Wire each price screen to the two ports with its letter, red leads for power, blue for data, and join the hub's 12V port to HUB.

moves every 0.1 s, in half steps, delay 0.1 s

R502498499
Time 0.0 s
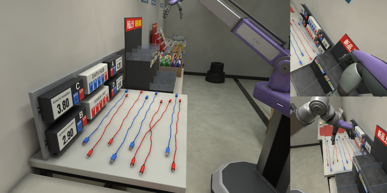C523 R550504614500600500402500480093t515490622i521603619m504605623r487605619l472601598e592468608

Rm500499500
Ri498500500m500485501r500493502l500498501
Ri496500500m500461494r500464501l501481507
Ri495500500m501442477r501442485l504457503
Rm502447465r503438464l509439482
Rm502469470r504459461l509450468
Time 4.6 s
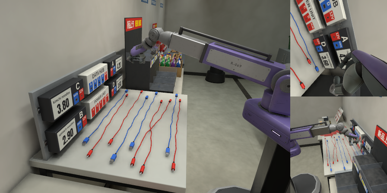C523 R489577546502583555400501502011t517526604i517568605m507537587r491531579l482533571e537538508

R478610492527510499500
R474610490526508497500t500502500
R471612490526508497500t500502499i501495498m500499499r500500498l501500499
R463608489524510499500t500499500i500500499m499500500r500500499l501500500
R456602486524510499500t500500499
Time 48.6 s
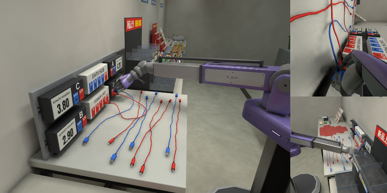C523 R460616538425563520476503403000t519535605i519561604m507532570r492529565l483531557e521577540

R503496498i500500499r500500499
R506492498500502500500t501498499
R511476494500510500500t500495499i500504500m500500502r500500501l500500502
R517460492500518500500t499494500i499505501m500500506r499500505l500500506
R528458490498528501500t498497500m499501511r499501509l500500505
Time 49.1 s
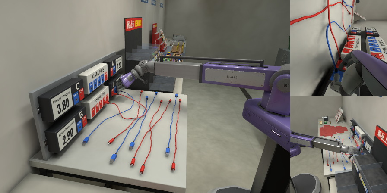C523 R461613537427564523472503404003t520530603i519563604m507532571r493529565l483531557e523576538

R539468492500536503500m499502511l500501509
R546476494501540502500m500501506r499502506l500500505
R544482498501540502500t499501500m500501503r500501503l500501504
R542486505501540502500m500501503r500501503l500501502
R540492515501540502500r500501503l500501502
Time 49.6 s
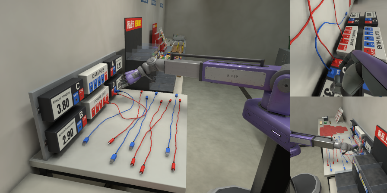C523 R472606537438563547441502419007t518529604i518567605m507534583r492531576l483532566e538569523

R537496521501540502500m500501503l500501502
R535500525501540502500m500501502l500501504
R535502528501540502500m500501502l500500503
R534502530501540502500m500502502
R534502530503540500500
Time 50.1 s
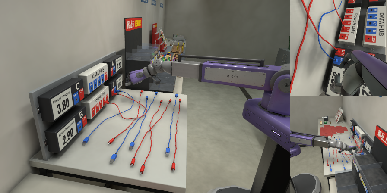C523 R482606545457562566417501445007t518529604i518567605m507535586r491532579l482532570e546570515

R532504528503540500500
R534510527502540499500
R532514528502540499500
R530520528503540500500
R528526526503542500500
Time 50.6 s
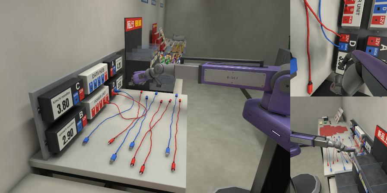C523 R491609553482561577403501476007t518529604i518567605m507536587r491532579l482532570e547573509

R529532523503542500500
R526534523503540500500
R523534520502534499500
R518528516502528499500
R509514508502516499500
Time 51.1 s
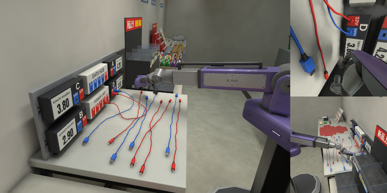C523 R497617558504560580400501505007t518529604i518567605m507536587r491532579l482532570e544579506

hold
R503500500500502500500
hold
hold
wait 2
R501516514
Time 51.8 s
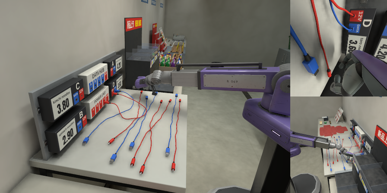C523 R498618558509560580401501510007t518529604i518567605m507536587r491532579l482532570e543581505

R501534527
R502542529
R502538519
R503524510499500498500
hold
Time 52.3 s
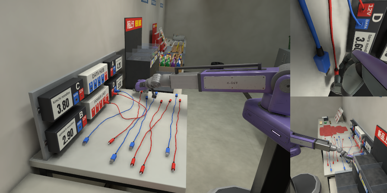C523 R498626563509560580401501510007t518529604i518567605m507536587r491532579l482532570e543587510

hold
Rt500501500i500499500
Rt500505500i501496500
hold
hold
Ri500496499
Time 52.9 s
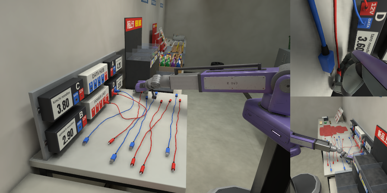C523 R498627564509560579401502510002t518533604i518565605m507536587r491532579l482532570e542588510

Ri500496499
Rt500501500i501496499
Rt500502501i501496500
Rt500503501i501496500
Rt500502500
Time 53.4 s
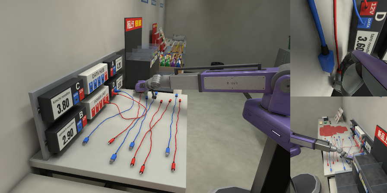C523 R498627564509560579401502510000t517535605i519561604m507536587r491532579l482532570e542588510

Rt500500498i500498499m500500499r500499499
Rt501503497i501496497m500499496r500499496l500500498
Rt501505496i501494496m500498496l501499496
R502502499m500498496r500499496l502499496
Rt501506498i501494498m500498496r500499496l502500496
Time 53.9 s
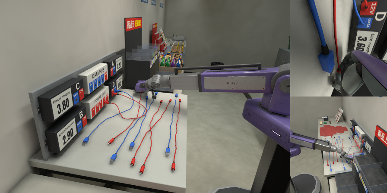C523 R498627564509560579401502510000t518536603i519560603m507535584r491531576l482531567e542588510

Rm500498496r500499496l501500496
Rm500499496r500499496l501499496
Rt501506497i501494497m500499496r500499496l501499496
Rm500499496r500499496l501499496
Rm500499496r500499496
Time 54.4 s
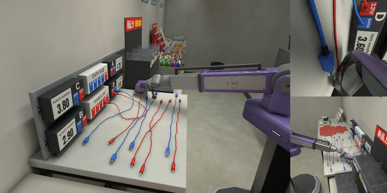C523 R498627564509560579401502510000t517536604i519559604m507533576r492529569l484530559e542588510

Rm500499496r500499496l500500498
Rm500499496r500499496
R500488500500498500500
R500460497502494499500m500500497r500500497l500501499
R494434487500488497500t501505498i501495498r500500497
R488422472499480496500t500503499i500497499l500501500
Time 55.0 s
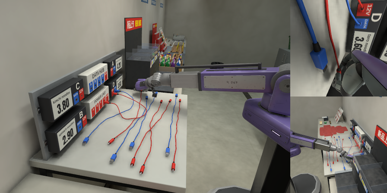C523 R498620563506560580400503506000t518536604i519559604m507532571r492528566l483531557e543582510

R478422456501472494500t500502499i500498499m500501502r500501499l500500503
R471428444501466494500t500503498i500497498m500501503
R468436434501462492500t501504498i501496498
R467446429501462492500i501495497m500500499r500501498l501500501
R466456425502462493500t501505497l501500500
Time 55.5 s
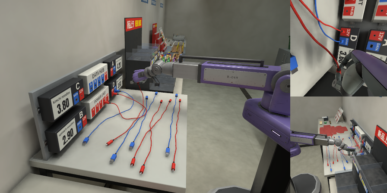C523 R490603549487560579403509478000t518536604i519559604m507533573r492529566l483531559e544566504

R465468421502462493500t500506497i501494497m500500497l501500499
R465482418502462493500r499500497
R466494412502460493500t500507497i501494497
R468502411502462493500t501507497
R468508408502462493500
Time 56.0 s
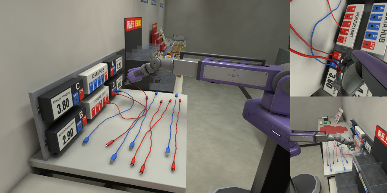C523 R481599527466559573416516448000t517536604i519559604m507533570r492529564l483531557e542562496

R467510406502462493500
R467512406505462493500
R467512406505460493500
R466512409505460493500
R463516412503462495500
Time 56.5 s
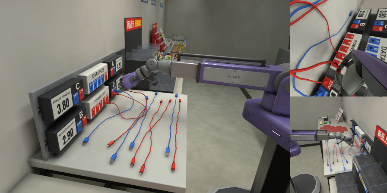C523 R471602504447559561439523424000t517536604i519559604m507533570r492529564l483531557e536562486

R460526417505462496500
R453536425506462495500
R448548434506460495500
R447552445505464496500
R453548460504472499500
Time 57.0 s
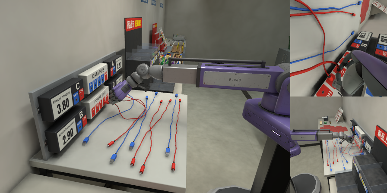C523 R458611485432558544467530410000t517536604i519559604m507533570r492529564l483531557e523569480

R469536476503480498500
R485516491502490499500
R497502500t501505497i500496498
Rt501503498i500498499m500500501r500500499l501500502
Rm500500503r500501501l501500503
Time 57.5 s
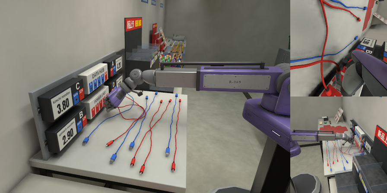C523 R454616482428558539475531408000t517536604i519559604m507533570r492529564l483531557e518573480

Rt501504498i501497499m500500504r500501502l501500504
R492498503498500501500t501507496i501494497m500500502r499500500l501500502
R485498507498498501500m500500499r499500498
R485498507i501493497r500500497l500500499
R490498503m500500497r500500497l500500499
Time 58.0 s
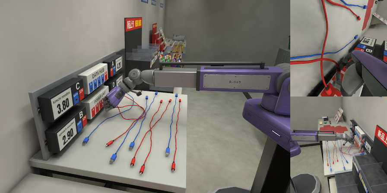C523 R451616483428558538476531408000t518536604i519559604m507533572r492529566l483531559e516573482

R493498501
R496498501
R496498501
R496500501t501508496i501493496r500500498l501500500
Rt501510495i502492495
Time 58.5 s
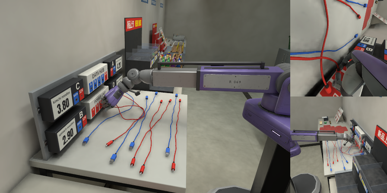C523 R450616483428558538476530408000t518536604i519559604m507533570r492529564l482530557e514573482

Rt501511494i502491495
Rt501513493i502490494
Rt501514492i502489493
Rt501515491i502487492
R497498500t503522485i504482487r499500499
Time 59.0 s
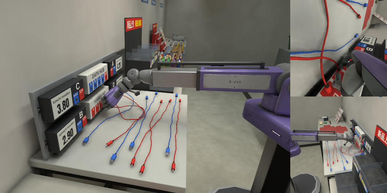C523 R450616483428558538476530408000t518536604i520558603m507533570r492529564l483530557e514573482

R494500499t504526479i505478481
R493500501t504527479
R492500499t504528477i505478481
R491500502i505479482
R488500502
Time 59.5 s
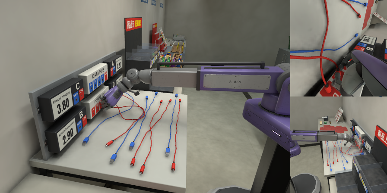C523 R449616483428558538476530408000t520536605i519557602m507533570r492529564l483530557e513573482

R487502503
R487502503
R488502504
R490502503
hold
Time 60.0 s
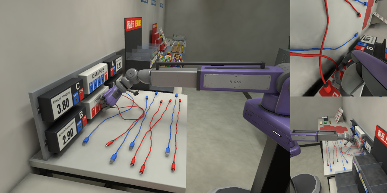C523 R448616483428558538476530408000t521537605i520557602m507533570r492529564l483530557e512573482

Rt501528475i505479484
hold
hold
R488502504
R485504504
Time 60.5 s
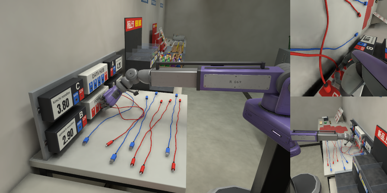C523 R448616483428558538476530408000t521537605i519557602m507533570r492529564l483530557e512573482

R484504505
R485504504t501527477i505478482
R494502502
R503502500t500522484i504483487r500500499
R507500499t500508495i501494496
